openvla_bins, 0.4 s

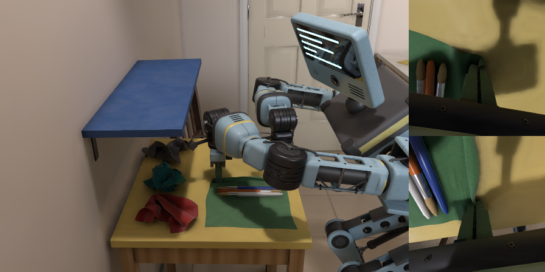R 244 139 1293, 4 91 41, 6 -41 91, 2. L 48 140 1313, 4 91 42, 6 -42 90, 2. Base. Camera 715, -5 -90 -44

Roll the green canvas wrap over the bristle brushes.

127 114 114 132 128 128 7 127 115 112 130 128 128 7 128 128 128
